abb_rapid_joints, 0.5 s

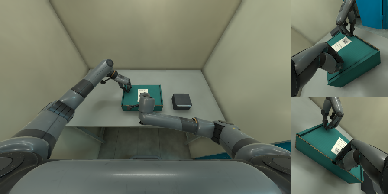R joints 31 30 -70 112 -1 -83 79, 480 15 101, 7 0 -100, 100 4 7, 0, tips 16 43 121, 24 53 125, 6 50 124, -14 43 57. L joints 43 36 -34 71 92 -80 -68, 596 142 105, -7 -10 -99, 4 99 -10, 0, tips 17 -42 122, 24 -53 125, 6 -49 124, -13 -41 61. Torso joints 754. Base. Head 0 54. Camera 122 0 679, 58 0 -81, 0 -100 0
T_ROB_R: MoveAbsJ [30.9,29.8,-69.6,112.4,-1.4,-83.1,78.8], vmax, fine, tool0;
T_ROB_R: g_MoveTo 0.0;
T_ROB_R: Set_thumb [16.2,43.3,121.0];
T_ROB_R: Set_index [24.0,52.5,124.7];
T_ROB_R: Set_middle [5.6,49.9,123.8];
T_ROB_R: Set_ring [-13.5,42.7,57.0];
T_ROB_L: MoveAbsJ [42.6,35.9,-34.0,71.2,92.3,-79.7,-68.2], vmax, fine, tool0;
T_ROB_L: g_MoveTo 0.0;
T_ROB_L: Set_thumb [17.2,-41.7,121.6];
T_ROB_L: Set_index [24.0,-52.9,125.1];
T_ROB_L: Set_middle [5.6,-49.1,123.8];
T_ROB_L: Set_ring [-13.3,-41.4,60.9];
Set_torso [754.0];
Set_base [0.0,0.0,0.0];
Set_head [0.1,54.4];

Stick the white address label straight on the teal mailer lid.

T_ROB_R: MoveAbsJ [32.7,27.7,-67.5,111.2,0.3,-85.9,78.5], vmax, fine, tool0;
T_ROB_R: Set_thumb [18.0,56.4,116.2];
T_ROB_R: Set_index [23.0,43.5,120.7];
T_ROB_R: Set_middle [5.6,42.9,119.8];
T_ROB_R: Set_ring [-13.4,42.4,57.0];
T_ROB_L: MoveAbsJ [42.8,35.7,-34.0,70.5,92.3,-79.7,-68.5], vmax, fine, tool0;
T_ROB_L: Set_thumb [17.3,-43.4,121.1];
T_ROB_L: Set_index [24.0,-49.7,124.3];
T_ROB_L: Set_middle [5.6,-48.7,123.7];
T_ROB_L: Set_ring [-13.3,-41.4,61.0];
Set_base [-0.1,0.0,0.0];
